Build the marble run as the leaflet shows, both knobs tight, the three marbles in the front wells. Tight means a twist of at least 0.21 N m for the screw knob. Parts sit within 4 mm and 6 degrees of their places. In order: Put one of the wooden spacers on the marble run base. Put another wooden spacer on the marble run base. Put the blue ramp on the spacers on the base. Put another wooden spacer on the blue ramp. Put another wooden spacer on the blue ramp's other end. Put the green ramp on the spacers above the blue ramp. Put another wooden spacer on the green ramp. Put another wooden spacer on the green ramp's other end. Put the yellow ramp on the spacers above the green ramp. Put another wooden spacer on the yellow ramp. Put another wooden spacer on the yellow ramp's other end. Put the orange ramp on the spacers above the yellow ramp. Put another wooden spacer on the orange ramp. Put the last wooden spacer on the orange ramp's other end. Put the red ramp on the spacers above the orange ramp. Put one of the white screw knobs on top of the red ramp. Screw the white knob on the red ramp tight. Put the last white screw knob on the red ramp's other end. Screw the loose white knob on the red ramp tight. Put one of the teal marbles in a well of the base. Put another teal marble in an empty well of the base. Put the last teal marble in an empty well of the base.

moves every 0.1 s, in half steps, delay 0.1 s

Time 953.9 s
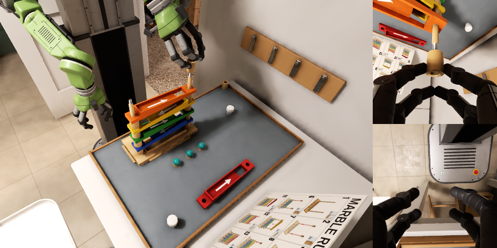C549 R428660391495600507579500561044t518470646i518530647m482530646r482470647e378572436 L512591389559577477537499593019t518517646i518483646m482494642r482507643e498576468

L500510500
L500510500
L500512500
L500510500
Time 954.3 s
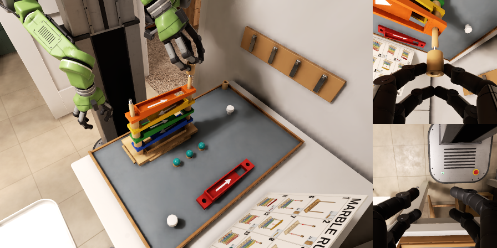C549 R428660391495600507579500561044t518470646i518530647m482530646r482470647e378572436 L512593389559577477537499593019t518517646i518483646m482494642r482507643e498577469

hold
hold
hold
L502514501
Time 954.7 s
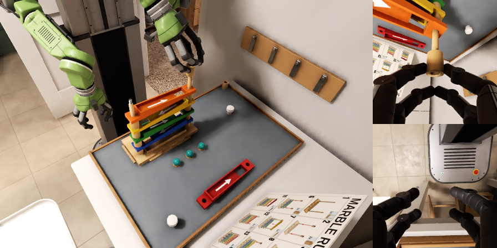C549 R428660391495600507579500561044t518470646i518530647m482530646r482470647e378572436 L512594389559577477537499593019t518517646i518483646m482494642r482507643e498577469

L502530501
L502542501
L500548500
L500544500
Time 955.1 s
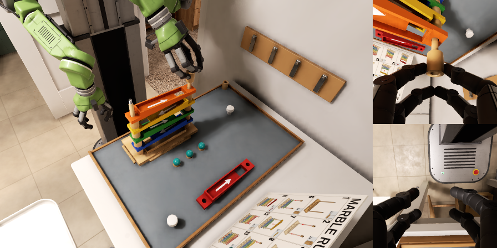C549 R428660391495600507579500561044t518470646i518530647m482530646r482470647e378572436 L512601389559577477537499593019t518517646i518483646m482494642r482507643e498579471

L500534500t500491497i500513496m500503499r500497499
L500520500t500497499i500505499m500501500r500499500
Lt500501500i500499500m500499500r500501500
Lt500501500m500499500r500501500
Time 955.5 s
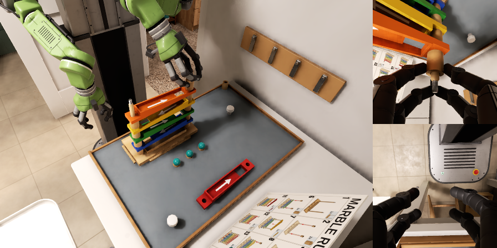C549 R428660391495600507579500561044t518470646i518530647m482530646r482470647e378572436 L512607389559577477537499593020t518518646i518482647m482493643r482507643e499580473

Lt500502500i500498500m500498500r500502500
Lt500502500i500498500m500497500r500503500
Lt500506500i500495500m500491501r500509501
Lt500507500i500493500m500485503r500514503
Lt500505500m500486503r500514503
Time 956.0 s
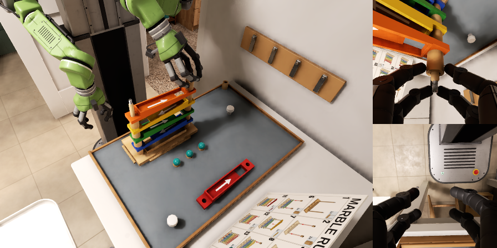C549 R428660391495600507579500561044t518470646i518530647m482530646r482470647e378572436 L512607389559577477537499593027t518522646i518479647m482490643r482511643e499580473

Lm500489502r500510502
Lm500494501r500506501
hold
Lm500498501
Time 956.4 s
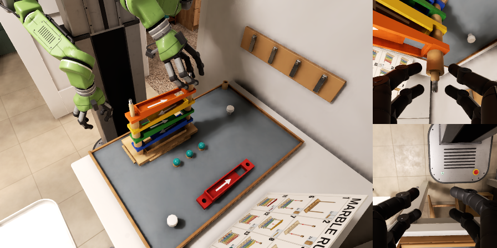C549 R428660391495600507579500561044t518470646i518530647m482530646r482470647e378572436 L512607389559577477537499593037t518527646i518473647m482475646r482525646e499580473

Lr500502500
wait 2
L481490509
L464480517t500501500i500499500m500499500r500501500
L484474518
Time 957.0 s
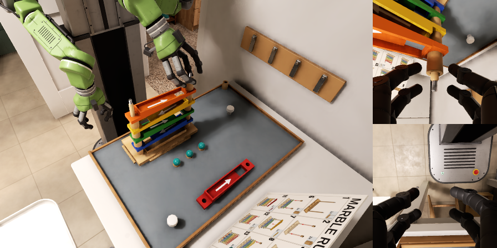C549 R428660391495600507579500561044t518470646i518530647m482530646r482470647e378572436 L509606390559577477537499593038t518527646i518473647m482473647r482527646e500580473

L521478512t500501500
L563488503
L595498495501498502500
L608504493
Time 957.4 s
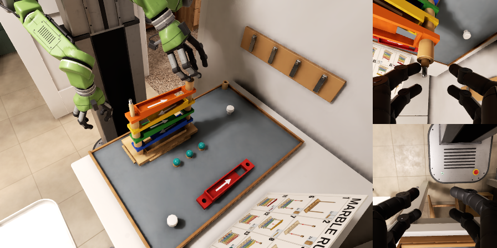C549 R428660391495600507579500561044t518470646i518530647m482530646r482470647e378572436 L516602392559578477537499593040t518528646i518472647m482472647r482528646e500579475

L609508497500494500500
L596516512499482498500
L582528527499472498500
L558534537499464498500
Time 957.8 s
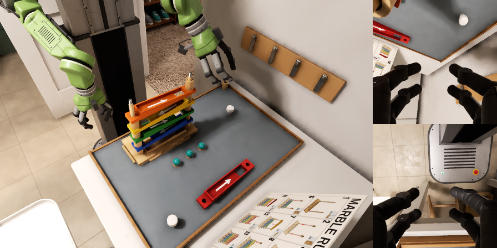C549 R428660391495600507579500561044t518470646i518530647m482530646r482470647e378572436 L538605393560578483528499596040t518528646i518472647m482472647r482528646e494581476

L536536543501462498500e494510498
L521534545501462498500
Re501494498 L514534546501462498500e498506499
L510534544501462498500
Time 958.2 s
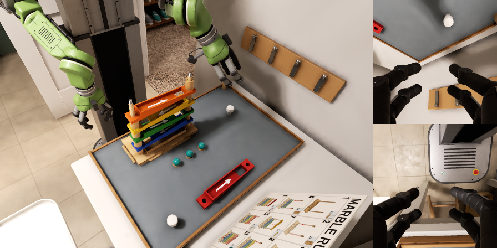C549 R428660391495600507579500561044t518470646i518530647m482530646r482470647e378573436 L546613403563578500501499600040t518528646i518472647m482472647r482528646e492582476

L508536544501462498500
L508536546500462500500
L508534546500462500500
L506534545500462500500
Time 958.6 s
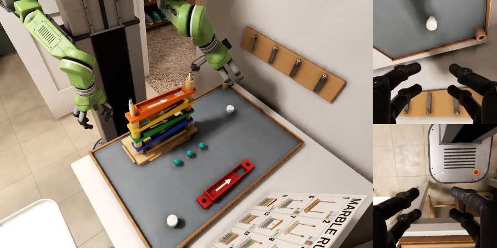C549 R428660391495600507579500561044t518470646i518530647m482530646r482470647e378572435 L548620413561577518473500596040t518528646i518472647m482472647r482528646e491583476

L507534543500462500500
L508532544501462498500
L508532544501462498500
L508534546500462500500
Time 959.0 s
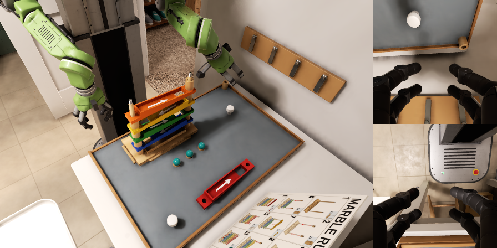C549 R428660391495600507579500561044t518470646i518530647m482530646r482470647e378572436 L549628424554577534446500584040t518528646i518472647m482472647r482528646e490583475

L508534546500464500500
L508532544500464500500
L508532544500462500500
L508530544500462500500
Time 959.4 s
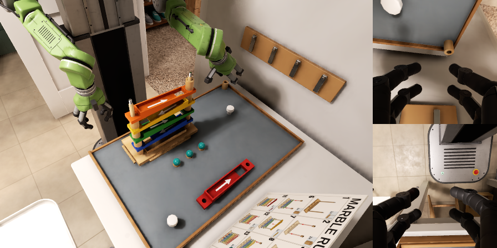C549 R428660391495600507579500561044t518470646i518530647m482530646r482470647e378572436 L550635434542577548425500566040t518528646i518472647m482472647r482528646e489583472

L508532544500464500500
L508536544500466500500
L508540544500470500500
L510540538500480500500
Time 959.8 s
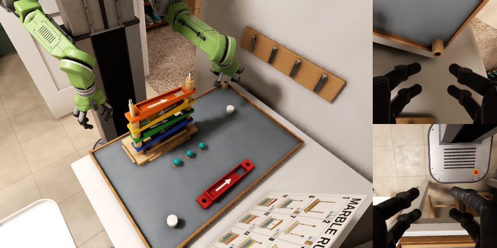C549 R428660391495600507579500561044t518470646i518530647m482530646r482470647e378572436 L552643444528577558410500544040t518528646i518472647m482472647r482528646e488584469

L508536529501490498500
L504522516
L501508504500500500500
L500500500
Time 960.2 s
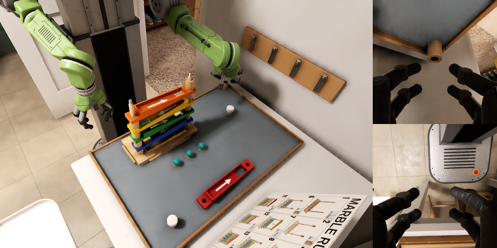C549 R428660391495600507579500561044t518470646i518530647m482530646r482470647e378572436 L553649449524577560407500537040t518528646i518472647m482472647r482528646e488585468

hold
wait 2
L506514510
L509530519
L506536514
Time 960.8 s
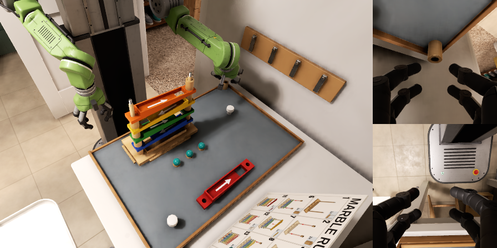C549 R428660391495600507579500561044t518470646i518530647m482530646r482470647e378572436 L554650450524577560407500537040t518528646i518472647m482472647r482528646e488586468

L502534507
L501520502
hold
L501500498
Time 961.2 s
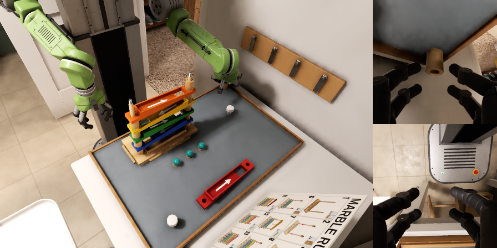C549 R428660391495600507579500561044t518470646i518530647m482530646r482470647e378572436 L554657452524577560407500537040t518528646i518472647m482472647r482528646e488587467

Lt500497500i500503500m500503500r500498500
Lt500492500i500509500m500509500r500492500
Lt500488500i500513500m500512500r500489500
Lt500490500m500507500r500489500
Lt500495500m500506500r500495500
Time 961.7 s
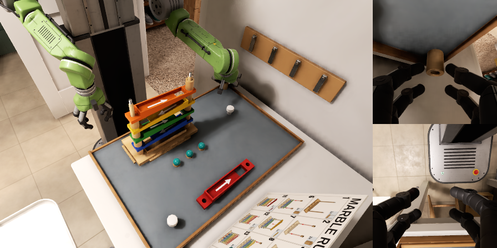C549 R428660391495600507579500561044t518470646i518530647m482530646r482470647e378572436 L555657452524577560407500537025t518520647i518479647m482479647r482522646e488587467

Lt500499500i500503499m500501500
Lt500495498i500509497m500507498r500496498
Lt500490496i500515494m500512495r500489496
Lt500486494i500519492m500516493r500486494
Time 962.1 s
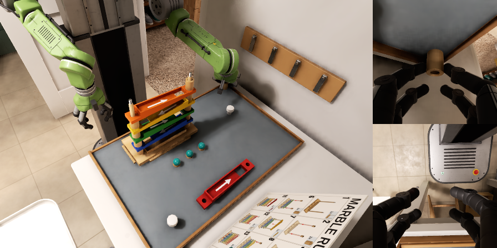C549 R428660391495600507579500561044t518470646i518530647m482530646r482470647e378572436 L555657452524577560407500537021t518518647i518482647m482484647r482516646e488587467

Lt500487495
Lt500487495i500519492r500493497
Lm500505498
Li500519493
L500496500
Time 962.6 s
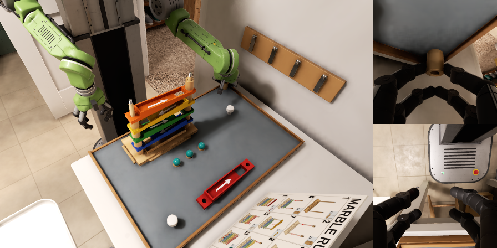C549 R428660391495600507579500561044t518470646i518530647m482530646r482470647e378572436 L555657452524577560407500537019t518517647i518482647m482495642r482507642e488587467

L500474500
L499450496500502500500
L493438473500510500500
L490432447500518500500
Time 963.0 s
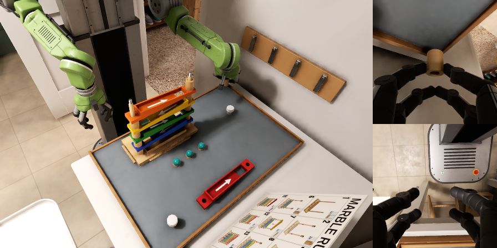C549 R428660391495600507579500561044t518470646i518530647m482530646r482470647e378572435 L554650451525577559408500539019t518517647i518482647m482495642r482507642e487586468

L486438425502526501500
L481446412502530501500
L481448403500532500500
L483448404499530502500
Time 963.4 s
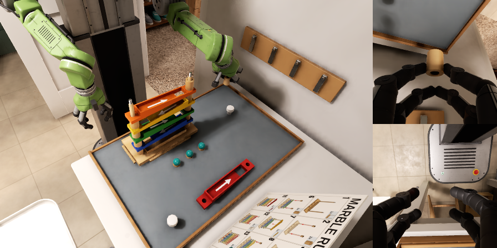C549 R428660391495600507579500561044t518470646i518530647m482530646r482470647e378572435 L551637434537576553417500556019t518517647i518482647m482495642r482507642e490584468

L483446406499530502500
L482446408499528502500
L484444408498526501500
L486442409498526501500
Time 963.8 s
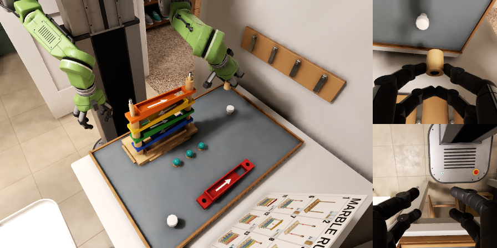C549 R428660391495600507579500561044t518470646i518530647m482530646r482470647e378572435 L548625414547577544432500573019t518517647i518482647m482495642r482507642e495581461

L484442410499526504500
L479442411499526504500
L467442416498526501500
L453444423498528501500
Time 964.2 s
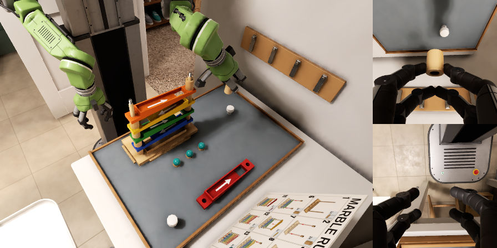C549 R428660390495600507579500561044t518470646i518530647m482530646r482470647e378572435 L544612394553578533447500585019t518517647i518482647m482495642r482507642e497577449

L436448430499530502500
L425454442500530500500
L413462453500530500500
L404468463500530500500
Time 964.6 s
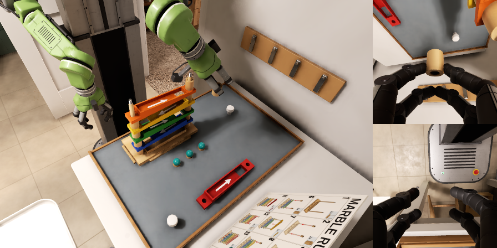C549 R428660390495600507579500561044t518470646i518530647m482530646r482470647e378572435 L529602379559578520468500595019t518517647i518482647m482495642r482507642e495571441

L400472470500530500500
L399474474500528500500
L399474474500528500500
L400474472500528500500
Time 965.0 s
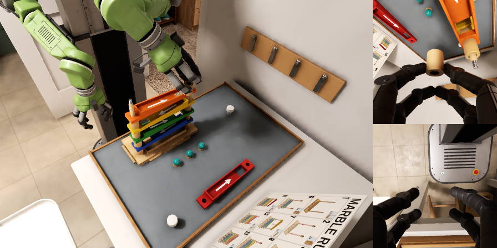C549 R428660391495600507579500561044t518470646i518530647m482530646r482470647e378572435 L508595371563578507489500599019t518517647i518482647m482495642r482507642e490564440

L398474471500528500500
Re500502500 L400474472500528500500e466460482
L404478473498526499500
L412484473498524499500
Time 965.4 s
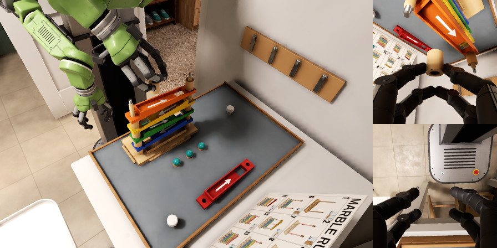C549 R428660390495600507579500561044t518470646i518530647m482530646r482470647e378572435 L486590365564577494510500599019t518517647i518482647m482495642r482507642e482556436

L435498473500516500500
Re500502500 L459510476500508500500e477494477
L482510484
L497504495499502502500
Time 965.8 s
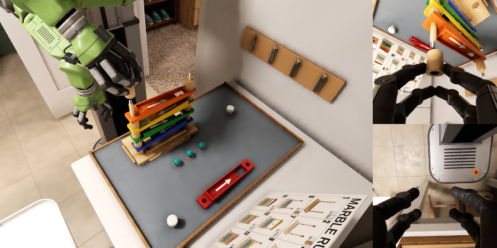C549 R428660390495600507579500561044t518470646i518530647m482530646r482470647e378572436 L472590359564576487520500598019t518517647i518482647m482495642r482507642e475553431

hold
hold
hold
hold
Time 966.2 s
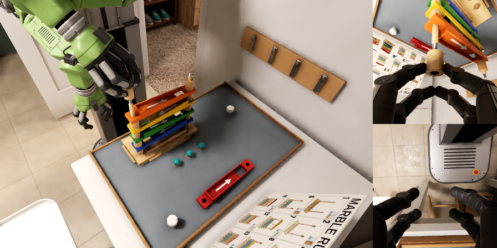C549 R428660390495600507579500561044t518470646i518530647m482530646r482470647e378572435 L473590358563577487521500598019t518517647i518482647m482495642r482507642e475554430

L502502501
L502504501499500502500
L502508501
L504510501
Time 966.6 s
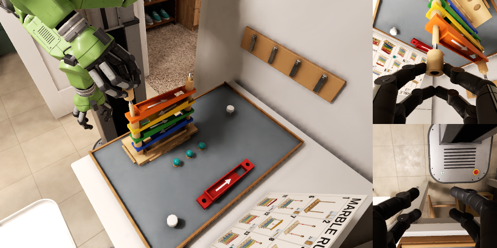C549 R428660390495600507579500561044t518470646i518530647m482530646r482470647e378572436 L472591358562577486521500598019t518517647i518482647m482495642r482507642e475554430

L503510503
L501510502
L501510502
L502508501
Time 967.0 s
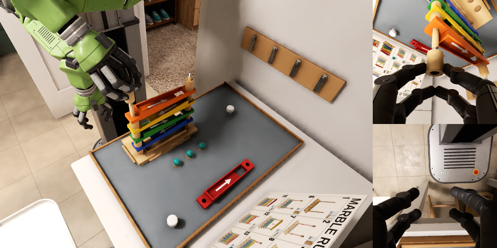C549 R428660390495600507579500561044t518470646i518530647m482530646r482470647e378572436 L473593358562577487521500598019t518517647i518482647m482495642r482507642e475555431

hold
hold
L501500502
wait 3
L501498502
hold
hold
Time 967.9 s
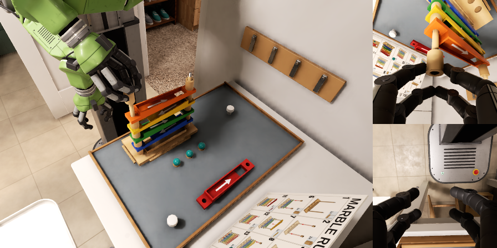C549 R428660390495600507579500561044t518470646i518530647m482530646r482470647e378572436 L473594358562577486521500598019t518517647i518482647m482495642r482507642e475556431

hold
L501514502
L504530501
L504544501
L502548501
